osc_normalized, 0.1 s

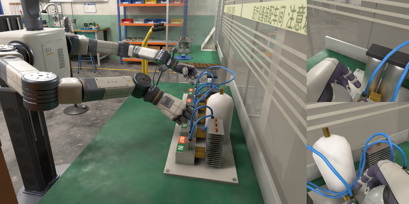R 776 -160 898, 54 46 -70, 71 -70 8, 14, tips 15 26 124, 15 67 125, 6 43 74, -10 40 66, -22 40 58. L 770 273 901, 53 -47 -71, -73 -68 -9, 14, tips 15 -26 124, 15 -67 125, 6 -44 74, -10 -41 66, -22 -39 59. Base. Camera 808 -936 1278, -20 90 -38, 98 22 0

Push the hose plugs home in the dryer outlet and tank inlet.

[-0.085, -0.043, 0.039, 0.000, 0.000, 0.000, 0.73, 0.000, 0.000, 0.000, 0.000, 0.000, 0.000, 0.000, 0.000, 0.000, 0.000, 0.000, 0.000, 0.000, 0.000, 0.000, -0.088, 0.041, 0.038, 0.000, 0.000, 0.000, 0.72, 0.000, 0.000, 0.000, 0.000, 0.000, 0.000, 0.000, 0.000, 0.000, 0.000, 0.000, 0.000, 0.000, 0.000, 0.000, 0.000, 0.000, 0.000]
